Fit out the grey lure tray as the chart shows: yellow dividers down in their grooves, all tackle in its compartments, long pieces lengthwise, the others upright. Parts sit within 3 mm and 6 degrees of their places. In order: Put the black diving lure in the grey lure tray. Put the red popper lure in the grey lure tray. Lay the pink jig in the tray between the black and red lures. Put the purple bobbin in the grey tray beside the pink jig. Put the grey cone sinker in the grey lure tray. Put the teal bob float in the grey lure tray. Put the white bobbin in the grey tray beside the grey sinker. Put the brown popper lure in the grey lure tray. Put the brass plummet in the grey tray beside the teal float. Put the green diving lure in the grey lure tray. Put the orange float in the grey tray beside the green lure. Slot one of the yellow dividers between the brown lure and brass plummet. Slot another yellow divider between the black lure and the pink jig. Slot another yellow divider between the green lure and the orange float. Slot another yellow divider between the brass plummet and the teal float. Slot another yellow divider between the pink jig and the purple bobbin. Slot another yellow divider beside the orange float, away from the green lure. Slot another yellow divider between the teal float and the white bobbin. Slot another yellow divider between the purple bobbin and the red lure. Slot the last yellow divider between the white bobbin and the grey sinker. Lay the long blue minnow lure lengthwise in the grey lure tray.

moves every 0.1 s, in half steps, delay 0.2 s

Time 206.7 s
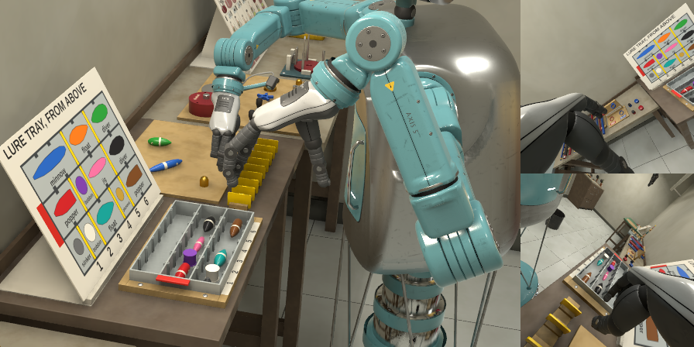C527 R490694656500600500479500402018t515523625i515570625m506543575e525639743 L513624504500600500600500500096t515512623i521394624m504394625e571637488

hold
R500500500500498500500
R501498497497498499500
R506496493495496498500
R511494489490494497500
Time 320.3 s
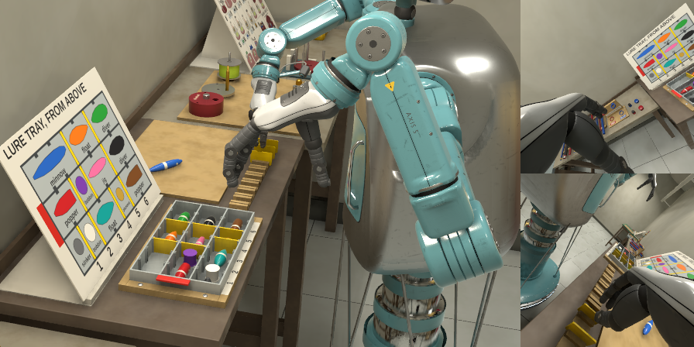C527 R509704707498600492479492402015t515532625i521562626m504562625e572630759 L513624504500600500600500500096t515512623i521394624m504394625e571637488

R499538498t501505499i500496499m500499500
R500532500t500502500i500499500m500498500
R502518499
Rt500499500i500501500
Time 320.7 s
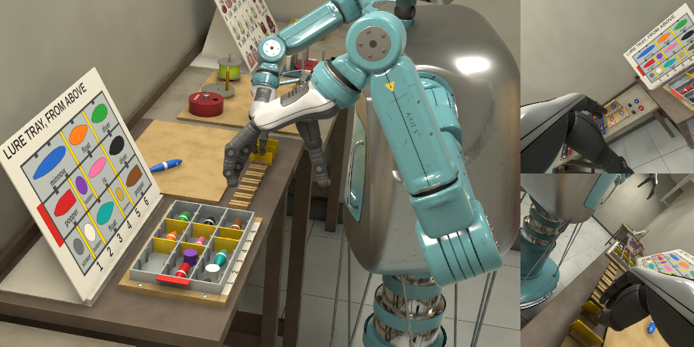C527 R509710707498600491478491403012t515533624i521560626m504562625e570630759 L513624504500600500600500500096t515512623i521394624m504394625e571637488

R500500500
Rt500503500i500496500m500497500
Rt500505500i500495500m500495500
Ri500494500m500495500
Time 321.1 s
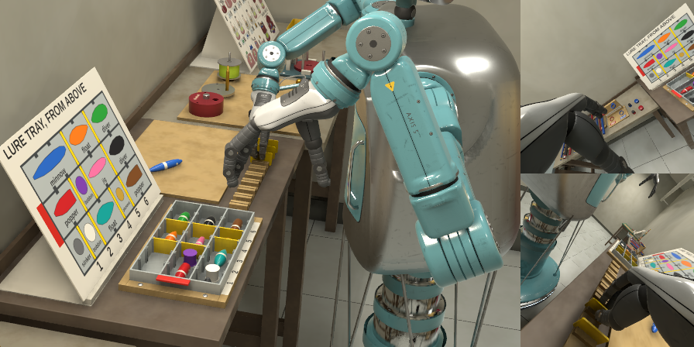C527 R509712707498600492478491403010t515534624i521560625m504560625e569630759 L513624504500600500600500500096t515512623i521394624m504394625e571637488

Rt500505500i500494500m500495500
Rt500504500i500495500m500495500
Rt500501499i500498499m500499499
Rt501506498i500496498m501499499
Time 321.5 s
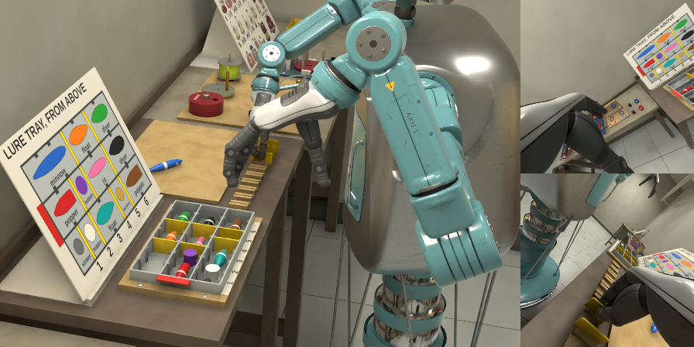C527 R509712707498600492478491403000t515539625i521554626m504554626e569630759 L513624504500600500600500500096t515512623i521394624m504394625e571637488

Rt501511496i499494497m501498498
Rt501512496i499493497
R500498500t501512496i499492497m500496498
R500490500
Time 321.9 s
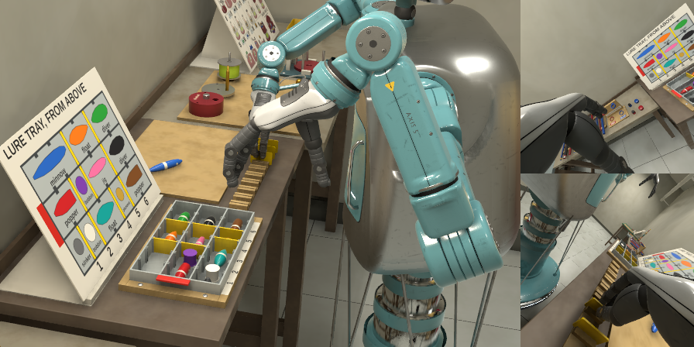C527 R509712707498600492478491403000t515540624i521552625m504554625e569630759 L513624504500600500600500500096t515512623i521394624m504394625e571637488

R500480500
R500472500
R500464494
R495456472
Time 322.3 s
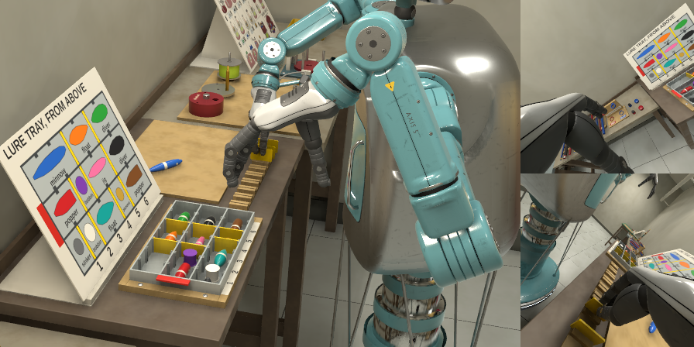C527 R509709707498600492478491403000t515540624i521552626m504553625e570630759 L513624504500600500600500500096t515512623i521394624m504394625e571637488

R491452445
R486462419
R484480403
R482492393
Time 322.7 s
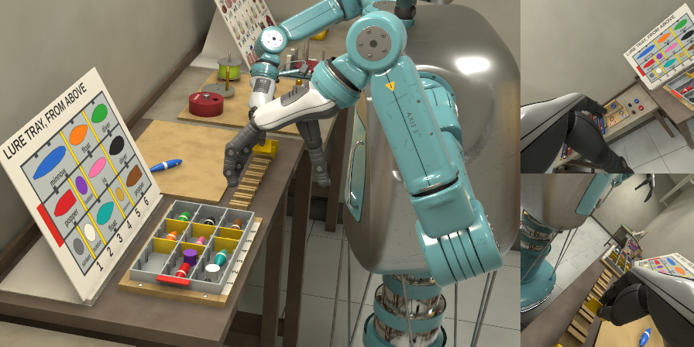C527 R508700699498600492478492403000t515540624i521552626m504553625e570629759 L513624504500600500600500500096t515512623i521394624m504394625e571637488

R481498391e398500483
R483498390
R482498393
R484500392
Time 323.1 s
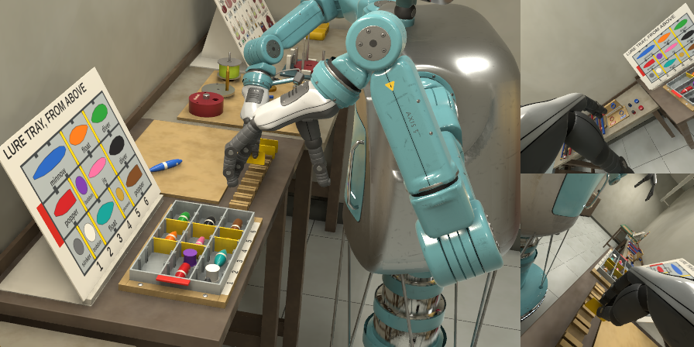C527 R505699679498600492479492403000t515540624i521552626m504553625e553630757 L513624504500600500600500500096t515512623i521394624m504394625e571637488

R482500393
R484500392
R482500393498500501500e402510424
R482500393
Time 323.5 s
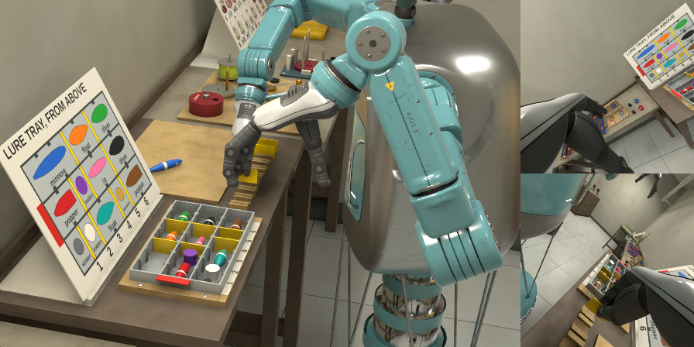C527 R500698653498600492479492403000t515540624i521552626m504553625e530631748 L513624504500600500600500500096t515512623i521394624m504394625e571637488

R480500394
R480500394
R480500394
R479500392
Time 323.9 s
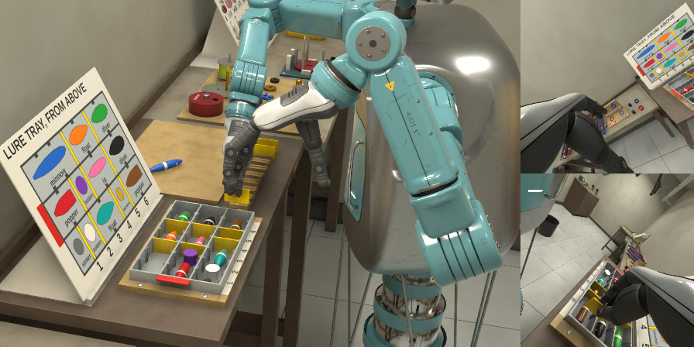C527 R497698630498600492479492403000t515540624i521552626m504553625e510634730 L513624504500600500600500500096t515512623i521394624m504394625e571637488

R482500393e456512397
R480502394e465506398
R480506398
R484512414
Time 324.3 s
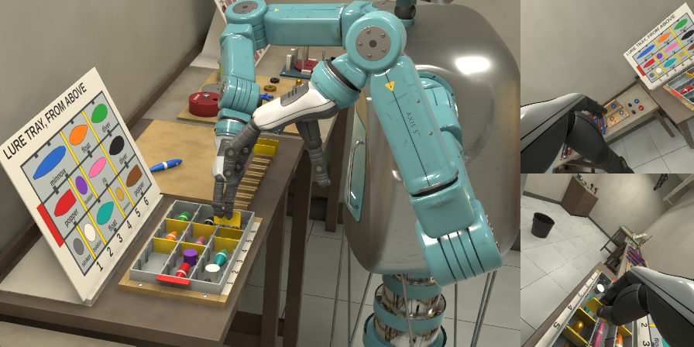C527 R493698607498600492479492403000t515540624i521552626m504553625e499638709 L513624504500600500600500500096t515512623i521394624m504394625e571637488

R487518436
R490522465
R495522489
R500514500
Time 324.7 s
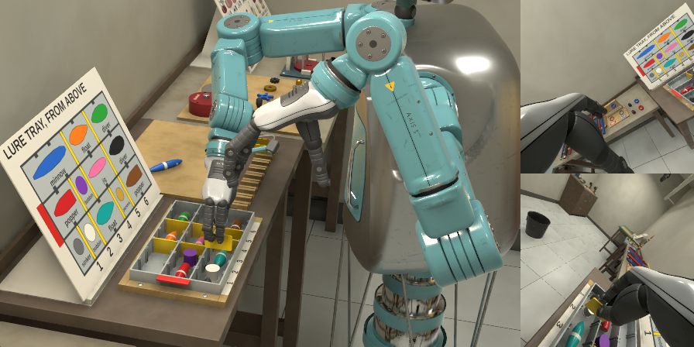C527 R490701591498600492479492403000t515540624i521552626m504553625e495640690 L513624504500600500600500500096t515512623i521394624m504394625e571637488

R498506501
hold
hold
hold
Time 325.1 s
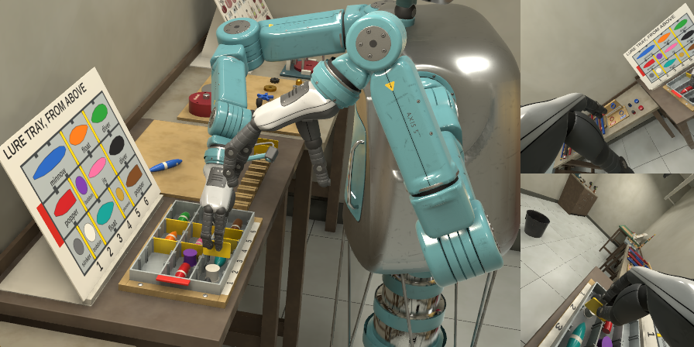C527 R490703590498600492479491403000t515540624i521552626m504553625e495642689 L513624504500600500600500500096t515512623i521394624m504394625e571637488

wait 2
R501502502
R501506502499502503500
R501506502
R500506500
R500508500
R500512500
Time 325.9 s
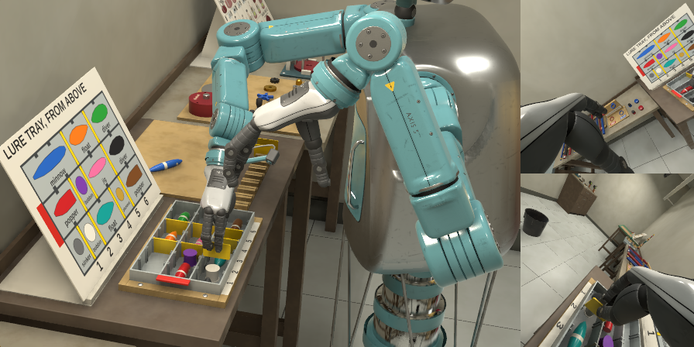C527 R490704590497600491478491403000t515540624i521552626m504553625e495644689 L513624504500600500600500500096t515512623i521394624m504394625e571637488

hold
hold
hold
R500500500
